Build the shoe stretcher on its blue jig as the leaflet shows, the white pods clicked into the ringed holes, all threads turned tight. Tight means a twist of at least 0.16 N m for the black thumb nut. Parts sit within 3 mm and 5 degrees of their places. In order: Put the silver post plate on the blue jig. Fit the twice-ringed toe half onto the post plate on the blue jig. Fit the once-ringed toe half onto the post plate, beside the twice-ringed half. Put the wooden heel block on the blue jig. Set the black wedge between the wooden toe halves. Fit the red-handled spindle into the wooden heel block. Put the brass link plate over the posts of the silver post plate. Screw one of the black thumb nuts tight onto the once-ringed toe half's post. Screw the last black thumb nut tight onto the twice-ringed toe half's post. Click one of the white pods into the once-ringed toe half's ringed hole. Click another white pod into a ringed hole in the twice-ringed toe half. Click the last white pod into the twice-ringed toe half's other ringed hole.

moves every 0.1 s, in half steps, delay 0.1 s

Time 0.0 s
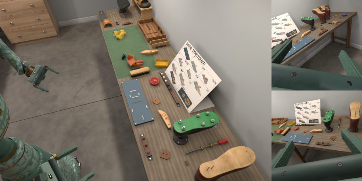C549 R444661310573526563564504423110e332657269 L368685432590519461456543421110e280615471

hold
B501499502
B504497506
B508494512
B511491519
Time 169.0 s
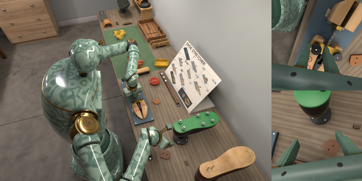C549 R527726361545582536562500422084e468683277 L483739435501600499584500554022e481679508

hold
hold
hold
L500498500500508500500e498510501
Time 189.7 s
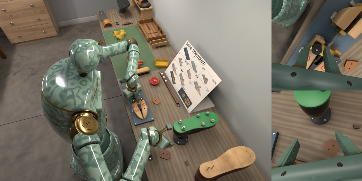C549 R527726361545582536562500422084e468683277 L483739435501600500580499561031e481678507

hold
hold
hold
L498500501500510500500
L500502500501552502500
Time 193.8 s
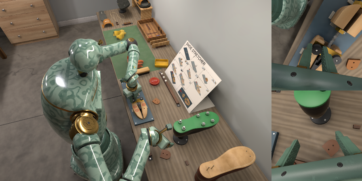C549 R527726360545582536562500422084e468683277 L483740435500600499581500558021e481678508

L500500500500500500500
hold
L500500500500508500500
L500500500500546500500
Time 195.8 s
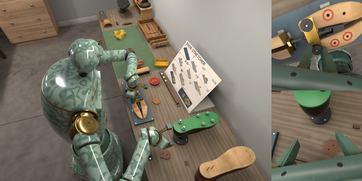C549 R527726360545582536562500422084e468683277 L483740435500600499471499404021e477698506

L500502500501514497500
L499502498501528497500
L499502498502536499500
L499502498502536499500
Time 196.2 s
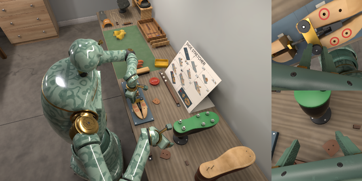C549 R527726361545582536562500422084e468683277 L483740435500600499458500409021e477699506

L500502500500536500500
L500502500500538500500
L500502500500538500500
L500502500500536500500e494518494
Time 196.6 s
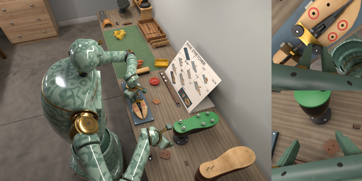C549 R527726361545582536562500422084e468683277 L483740435500600499435500424021e476700506

L499502498502536499500
L499502498502538499500
L499502498500538500500
L500502500500536500500
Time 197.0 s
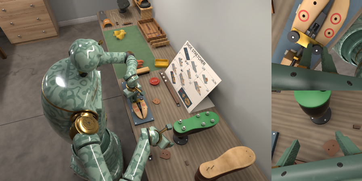C549 R527726361545582536562500422084e468683277 L483740435500600500415500448021e475704505

L500502500500528500500
L500502500500520500500
L500500500500494500500
hold
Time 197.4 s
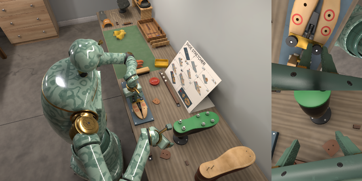C549 R527726360545582536562500422084e468683277 L483740435500600499410500456021e475704505

hold
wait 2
L500500500500498500511
hold
hold
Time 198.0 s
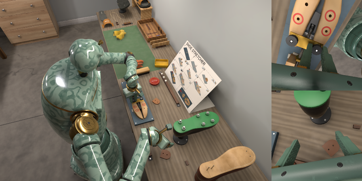C549 R527726360545582536562500422084e468683277 L483740435500600499411500455032e475704505

hold
hold
hold
L498484501
L498466501
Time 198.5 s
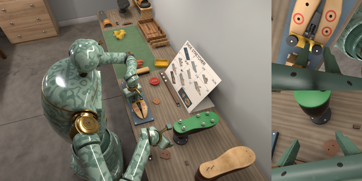C549 R527726361545582536562500422084e468683277 L483739435500600499411500454032e476703505

L503448505501496497500
L510438515500490496500
L533442541498470488500
L555454570496450480500e465468562
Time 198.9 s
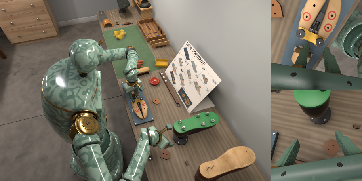C549 R527726360545582536562500422084e468683277 L485728437503600499414502449032e478693507

L570468590493438474500
L576480598490432473503
L578490601488428477500
L578496601486426482505
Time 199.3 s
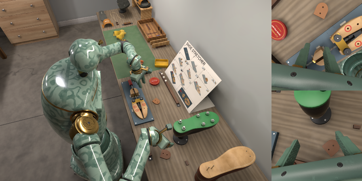C549 R527726361545582536562500422084e468683277 L503722460523597500456510411035e464690524

L579504603485424488500
L576514600484426495500
L573524599483428507500e481512510
L570534599484428513503e499512498
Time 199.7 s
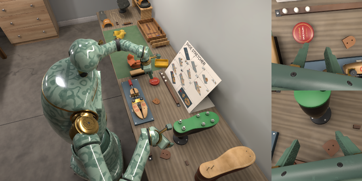C549 R527726361545582536562500422084e468683277 L518724479526596502504501400037e457691529

L567542596486428516500
L562548592488432520500
L557550583490438523500
L549552571493446522500
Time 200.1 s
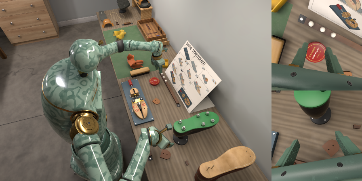C549 R527726361545582536562500422084e468684277 L532733500510599501553495416040e459692527

L531544547496464514500
L515532524499482507500
L505518509
L501506502502498499500
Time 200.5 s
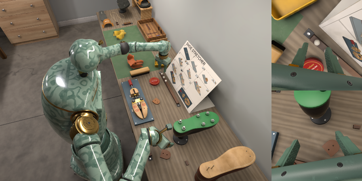C549 R527726361545582536562500422084e468684277 L538741509500600499572500430040e466693521

hold
hold
L499516498501500502493
L498532496501500502492
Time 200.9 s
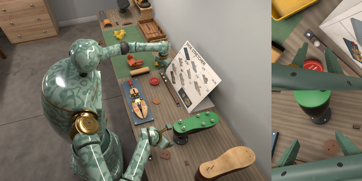C549 R527726361545582536562500422084e468684277 L538742509501600500572500431040e466694521

L498538496
L499536498
L499520498
L499506498
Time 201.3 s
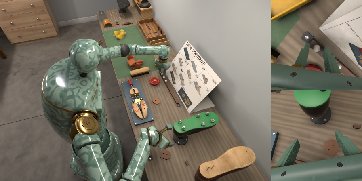C549 R527726361545582536562500422084e468684277 L538750508500600500572501431032e466697520

hold
L500498500500500500468
hold
hold
hold
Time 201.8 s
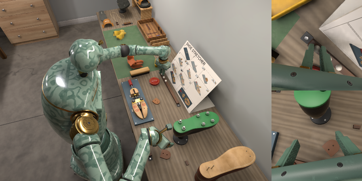C549 R527726361545582536562500422084e468684277 L538750508500600500572500431015e466698519

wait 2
L497486499
L497470499
L497450495501502497500
L493436486502506495500
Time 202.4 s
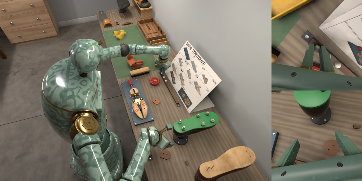C549 R527726361545582536562500422084e468684277 L538747508500600500572500431014e466696520

L482434457502516487500
L471442427503524480500
L460452408506530477500
L455462397507532478500
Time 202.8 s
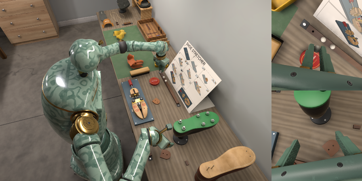C549 R527726361545582536562500422084e468684277 L534734499510599502564495423014e463692525

L454470395505530484500
L451474395502530487500
L446484393502530495500
L443492392502528504500
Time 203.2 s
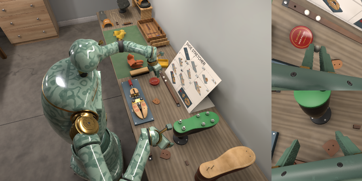C549 R527726361545582536562500422084e468684277 L524726477525597502544491410014e462692526

L444502389502528512500
L444510389502528517500e556496443
L443518392503528519500e558502433
L445524396504528520500
